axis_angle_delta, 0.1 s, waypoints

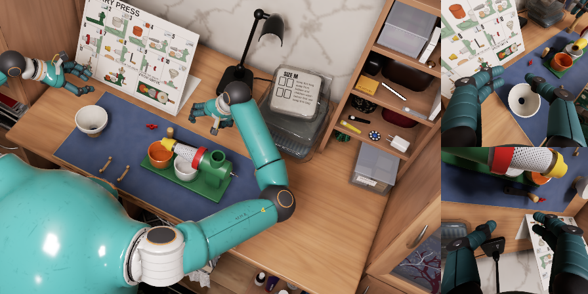R 556 -100 188, 12 38 -92, -32 89 33, 61, tips 0 -40 145, 12 39 147, -12 38 147. L 483 273 215, 59 -52 -61, -66 -75 0, 34, tips 0 26 145, 12 -25 147, -12 -25 146. Base. Camera -270 -451 1442, 51 18 -84, 45 -89 8

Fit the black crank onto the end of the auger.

right position: 0.9 1.9 -3.4; rotation: -0.35 -0.20 0.92 25.7; gripper: 6.1; thumb: 0.0 0.0 0.0; index: 0.0 0.0 0.0; middle: 0.0 0.0 0.0
left position: 0.0 0.0 0.0; rotation: -0.72 0.11 -0.69 0.2; gripper: 3.4; thumb: 0.0 0.0 0.0; index: 0.0 0.0 0.1; middle: 0.0 0.0 0.0
base: 0.0 0.0 0.0
